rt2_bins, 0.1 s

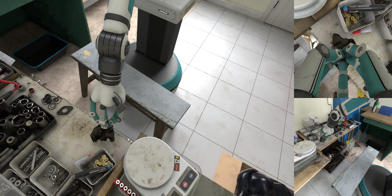R 767 253 739, 46 17 -87, 6 -99 -15, 3, tips 0 -7 142, 10 -5 144, 7 8 144, -6 9 144, -9 -5 144. Camera 924 451 1259, -51 -22 -83, -52 85 9

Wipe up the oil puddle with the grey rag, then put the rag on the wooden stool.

0 114 129 130 128 129 130 219 128 128 128 128 128 128 128 128 128 128 128 128 128 128 128
